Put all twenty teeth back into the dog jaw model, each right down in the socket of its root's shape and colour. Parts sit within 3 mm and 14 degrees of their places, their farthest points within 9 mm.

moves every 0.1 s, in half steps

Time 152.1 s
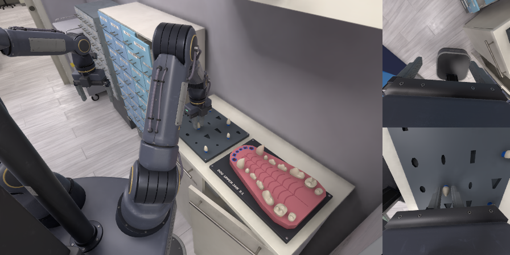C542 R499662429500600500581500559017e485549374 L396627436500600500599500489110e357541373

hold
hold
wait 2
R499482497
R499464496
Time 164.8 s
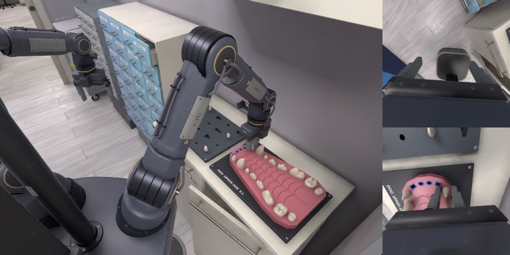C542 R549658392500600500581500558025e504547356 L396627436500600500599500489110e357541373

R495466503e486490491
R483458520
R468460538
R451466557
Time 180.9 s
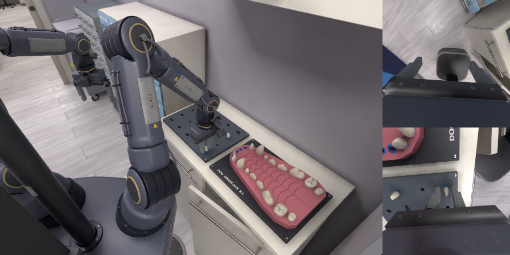C542 R505662394500600499419500441026e460544369 L396627436500600500599500489110e357541373

hold
hold
hold
hold
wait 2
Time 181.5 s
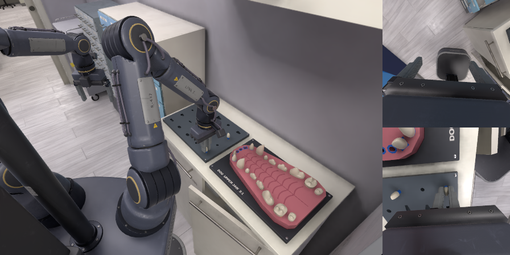C542 R505662394500600499419500441010e460544369 L396627436500600500599500489110e357541373

R501490498
R501480498
R501468498503498499500
R503462499500494500500
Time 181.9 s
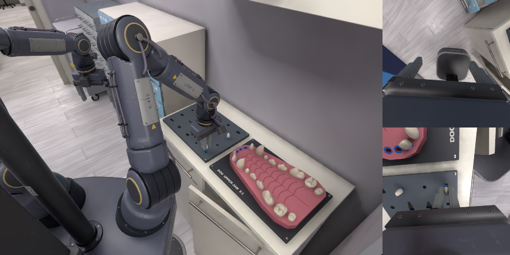C542 R505657394500600500420500440010e459543366 L396627436500600500599500489110e357541373

R513458494500482500500
R525458489500470500500
R539458486500464500500
R552462484500460500500
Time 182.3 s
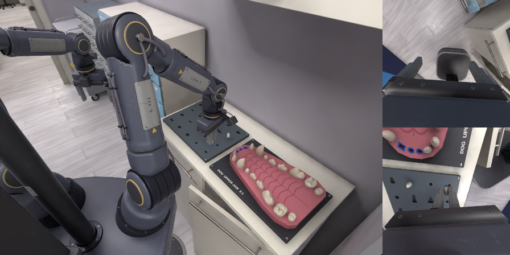C542 R511648392500600500434500425010e462539359 L396627436500600500599500489110e357541373

R561470483500460500500
R568476485500460500500
R573480491498460499500
R573486495501460498500
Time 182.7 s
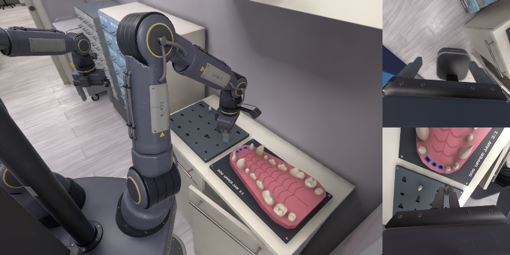C542 R526644390500600500459500409010e474537354 L396627436500600500599500489110e357541373

R567494502501460498500
R563500507500460500500
R558508509500458500500
R548514508500460500500
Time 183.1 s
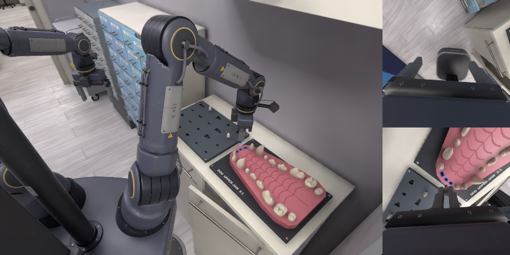C542 R539645391500600500488500401010e484540356 L396627436500600500599500489110e357541373

R537520508501460498500
R525524506501462498500
R512526502500472500500
R504522499500482500500
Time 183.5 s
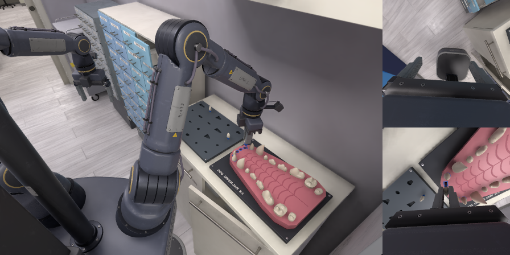C542 R544650393500600499511499401010e490543361 L396627436500600500599500489110e357541373

R500516500502492501500
R498510499
hold
R499500497
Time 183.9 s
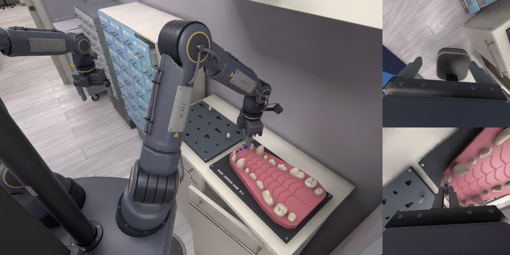C542 R544652393500600500513500401010e492544362 L396627436500600500599500489110e357541373

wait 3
R498502499
R498506499
R498510499
R499510497
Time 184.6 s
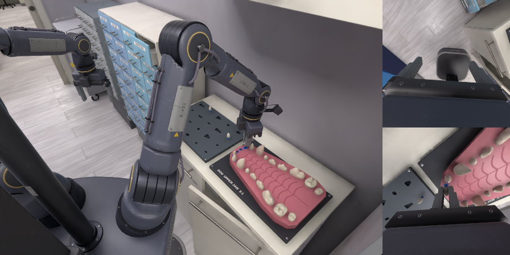C542 R544654393500600500513500401010e492544363 L396627436500600500599500489110e357541373

R499508497
R499508497
R499510497
R499510497
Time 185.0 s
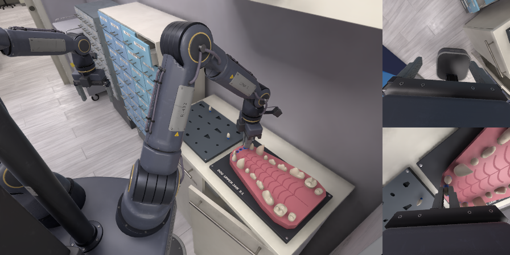C542 R544656393500600500513500401010e493545364 L396627436500600500599500489110e357541373

R499510497
R498510499
R498510499
R499510497
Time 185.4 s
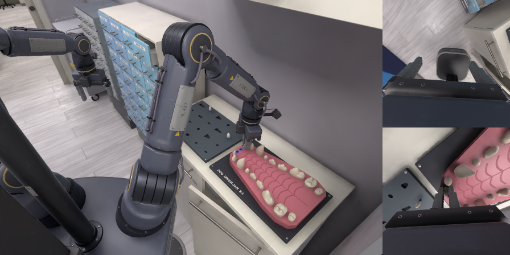C542 R544658393500600500513500401010e493546365 L396627436500600500599500489110e357541373

R499508497
R499508497
R499514497
R499516497
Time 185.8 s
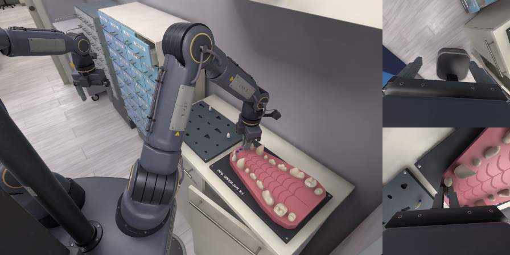C542 R544658393500600500513500401010e494546366 L396627436500600500599500489110e357541373

R499512497
R499508497500500500510
R499504497
R499500497
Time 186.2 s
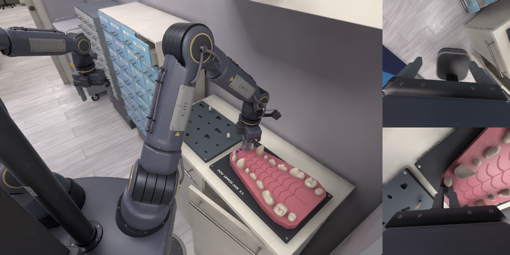C542 R544658393500600500513500401010e493546365 L396627436500600500599500489110e358541373

hold
hold
hold
hold
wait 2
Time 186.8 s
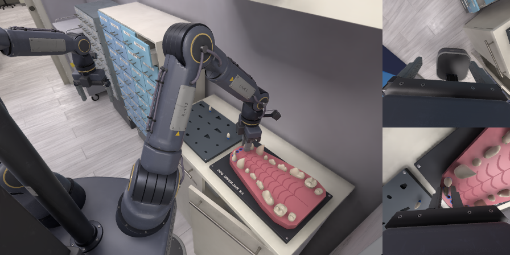C542 R544659393500600500513500401020e493546365 L396627436500600500599500489110e357541373

R500492500
R500486500e491498501
R498480499500502500500
R498476499500506500500
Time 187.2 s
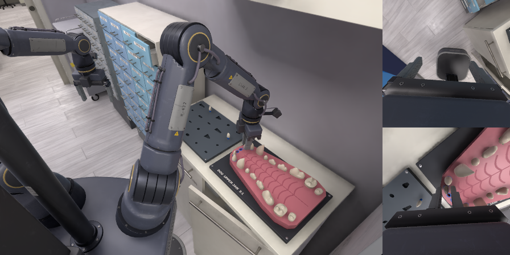C542 R544656393500600500512500401020e492545365 L396627436500600500599500489110e357541373

R496470501500518500500
R494468506500530500500
R487468514500538500500
R483472520500540500505
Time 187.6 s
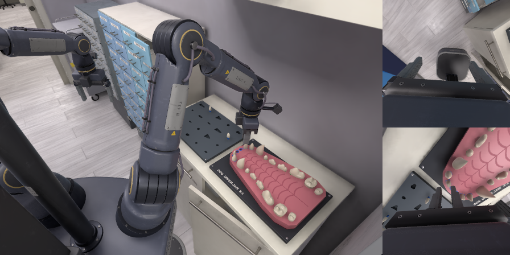C542 R542650395500600500490500400020e488544364 L396627436500600500599500489110e357541373

R478476526500540500500
R475482532500542500500
R471490537500542500500
R470496538500540500500
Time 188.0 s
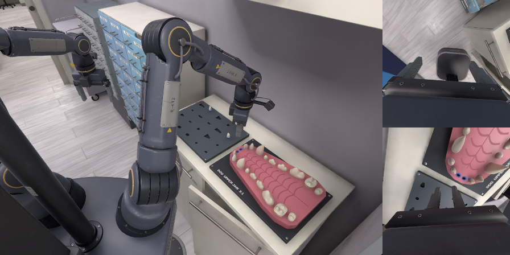C542 R537647402500600500461500408025e482544367 L396627436500600500599500489110e357541373

R469504540500540500500
R471512537500540500500
R475518530500540500500
R482522523500540500500
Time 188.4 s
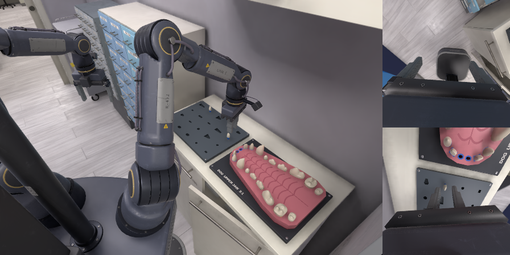C542 R531650409500600499436500423025e476548375 L396627436500600500599500489110e357541373

R486526516501540498500
R490530511501538498500
R494530506502528501500
R497528501502516501500
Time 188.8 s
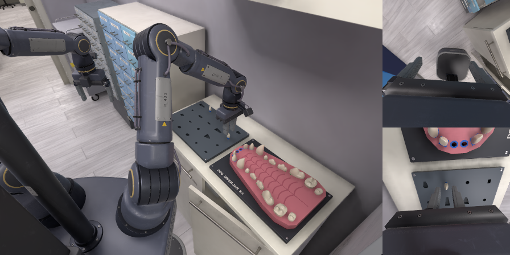C542 R530656412500600500420500440025e473552381 L396627436500600500599500489110e357541373

R499524497
R499520497e499514516
R499516497e499512515
R501512498500500500500
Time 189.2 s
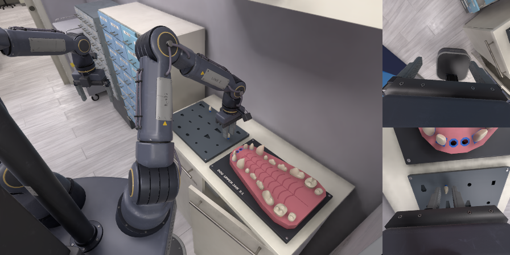C542 R530660412500600500419500441025e473554384 L396627436500600500599500489110e357541373

R501508498
R501506498
R498502499
hold
hold
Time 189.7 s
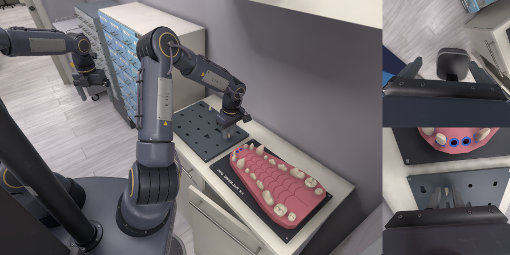C542 R530662412500600500419500442025e474555385 L396627436500600500599500489110e357541373

hold
R501498498500500500475
hold
hold
hold
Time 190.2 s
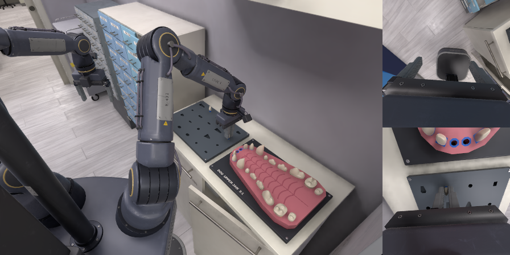C542 R530661412500600500419500442009e474555385 L396627436500600500599500489110e357541373

R498498499
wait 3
R499496497
R499492497
R499486497
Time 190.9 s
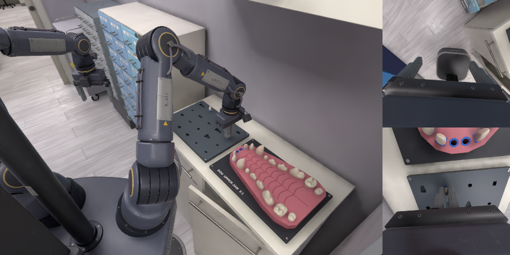C542 R530661412500600500419500442009e474555384 L396627436500600500599500489110e357541373

R500484500
R500480500
R499478497500498500500
R499474496500490500500
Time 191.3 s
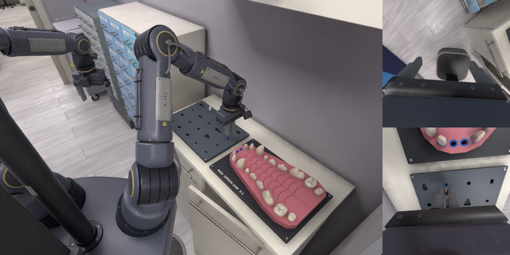C542 R530657412500600500419500441009e473553383 L396627436500600500599500489110e357541373

R501472496500480500500
R503470492500470500500
R504470487500464500500
R506470483500462500500
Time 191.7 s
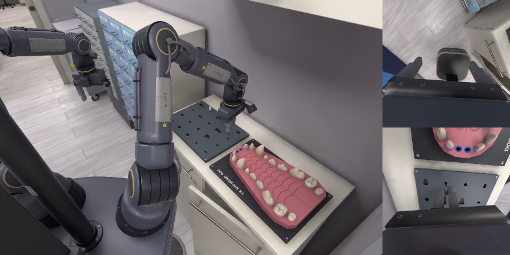C542 R530651411500600500432500427009e474549377 L396627436500600500599500489110e357541373

R507472479500460500500
R509474473500458500500
R512476470500460500500
R513478468500462500500
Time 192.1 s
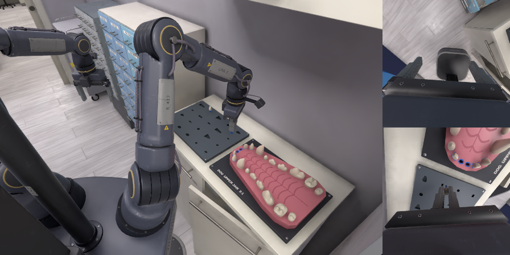C542 R532646406500600500456500410009e477544370 L396627436500600500599500489110e357541373

R513482467500462500500
R513486467500460500500
R513490467498460499500
R511496468498460499500
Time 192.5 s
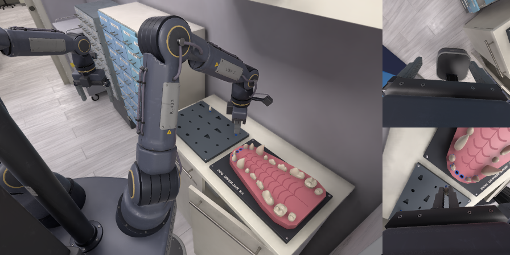C542 R535643399500600500483500401009e482541362 L396627436500600500599500489110e357541373

R510500470500460500500
R511502474500460500500
R510506476500460500500
R507510479500460500500
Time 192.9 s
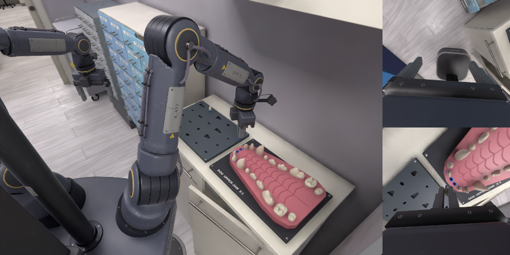C542 R538644394500600500512500401009e486540356 L396627436500600500599500489110e357541373

R506512483500460500500
R504514487500460500500
R501516490500460500500
R501516492500462500500
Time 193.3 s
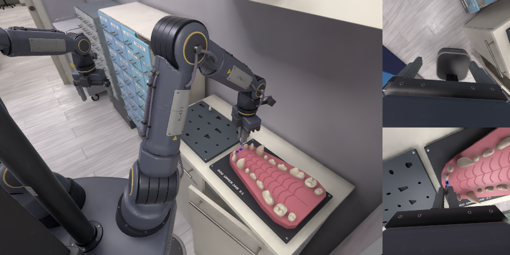C542 R539647391500600500540500408009e490540354 L396627436500600500599500489110e357541373

R499514496500466500500
R501512498500476500500
R499512497
R499510497
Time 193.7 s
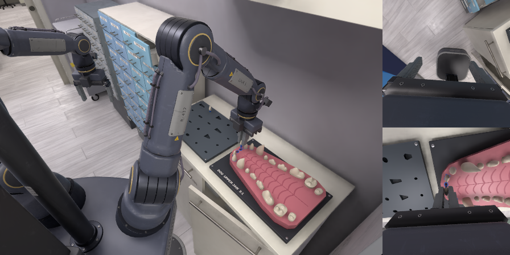C542 R539651391500600500555500417009e492541354 L396627436500600500599500489110e357541373

R499506497
R498504499
R498502499
R499500497501498498500
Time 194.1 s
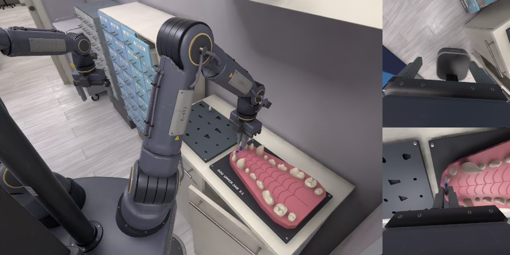C542 R539652391500600500555500417009e492541355 L396627436500600500599500489110e357541373

hold
R499498497500500500500
hold
hold
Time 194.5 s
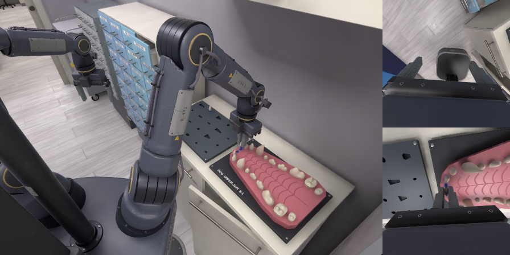C542 R539652391500600500556500417009e492541355 L396627436500600500599500489110e357541373

hold
R498502499
R498508499
R498510499
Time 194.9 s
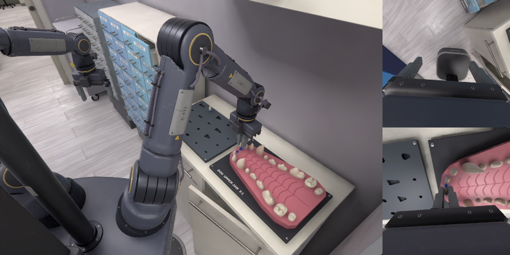C542 R539653391500600499556499417009e492542356 L396627436500600500599500489110e357541373

R498508499
R501508498
R499510497
R498510499
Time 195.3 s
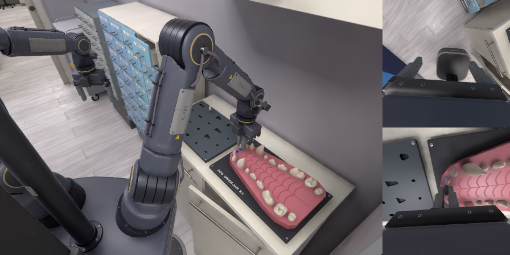C542 R539655391500600500555500417009e493542357 L396627436500600500599500489110e357541373

R498510499
R499510497
R499510497
R499510497
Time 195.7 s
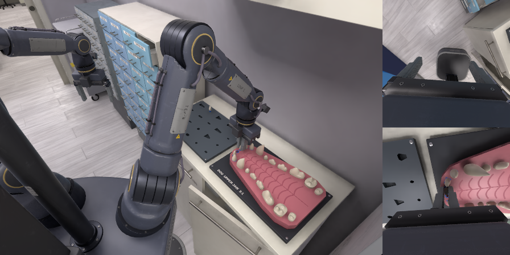C542 R539657391500600500556500417009e493543359 L396627436500600500599500489110e357541373

R498510499
R498510499
R499510497
R499514497
